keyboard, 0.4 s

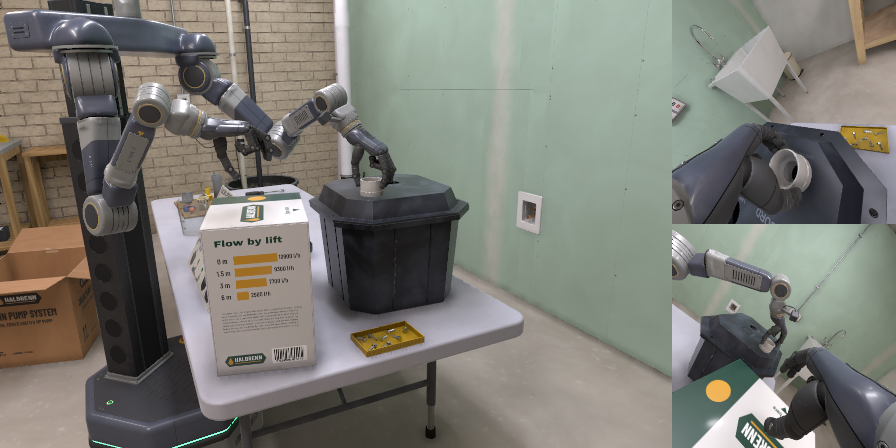R -195 172 1085, 38 91 18, 82 -42 38, 67, tips 15 6 125, 24 88 125, 7 87 125, -10 40 66, -21 39 59. L 81 255 1244, 0 100 0, -91 0 41, 51, tips 16 -13 124, 24 -79 126, 6 -79 125, -10 -40 62, -22 -40 56. Base. Camera 1107, -1 28 96, 100 4 0

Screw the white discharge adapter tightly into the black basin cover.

L> d1 e27 x1 thumb 1 4 0 index 0 -2 0 middle 1 -3 0
